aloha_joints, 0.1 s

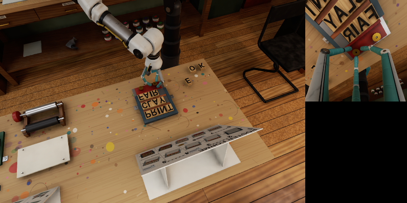R joints 85 119 -109 117 -99 66 15, 195 -529 30, 2 0 -100, -96 27 -2, 33, tips 0 -23 199, 20 11 199, -20 12 199. Torso joints 431. Base. Camera 559 -1060 839, -32 44 -84, 83 55 -3
[1.486, 2.075, -1.909, 2.036, -1.727, 1.156, 0.258, 0.19, 0.000, -0.023, 0.199, 0.020, 0.011, 0.199, -0.020, 0.012, 0.199, 0.431, 0.000, 0.000, 0.000]

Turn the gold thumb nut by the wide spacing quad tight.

[1.418, 2.072, -1.856, 2.045, -1.707, 1.137, -0.424, 0.19, 0.000, -0.022, 0.199, 0.020, 0.011, 0.199, -0.020, 0.012, 0.199, 0.425, 0.000, 0.000, 0.000]
